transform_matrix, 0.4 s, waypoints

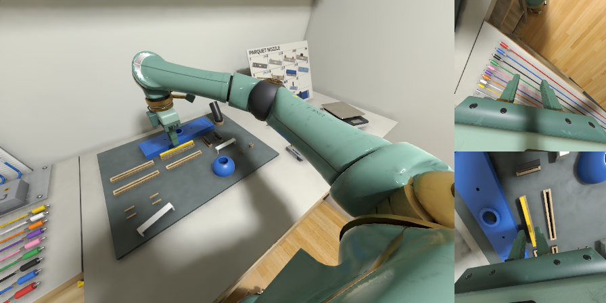R 641 -140 74, 0 -2 -100, -100 1 0, 20. L 459 355 158, 0 0 -100, -39 92 0, 43. Base. Head -37 44. Camera 213 -48 403, 57 -43 -70, -60 -80 0
right matrix: -0.007 -1.000 -0.005 0.641 -1.000 0.007 -0.016 -0.140 0.016 0.004 -1.000 0.074; gripper: 0.020
left matrix: -0.923 -0.386 0.005 0.459 -0.386 0.923 -0.003 0.355 -0.003 -0.004 -1.000 0.158; gripper: 0.043
base: 0.000 0.000 0.000
head: -0.642 0.771

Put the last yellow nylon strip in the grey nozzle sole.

right matrix: -0.007 -1.000 0.002 0.642 -1.000 0.007 -0.011 -0.140 0.011 -0.002 -1.000 0.065
left matrix: -0.923 -0.386 0.005 0.459 -0.386 0.923 -0.003 0.354 -0.003 -0.005 -1.000 0.159
head: -0.635 0.771
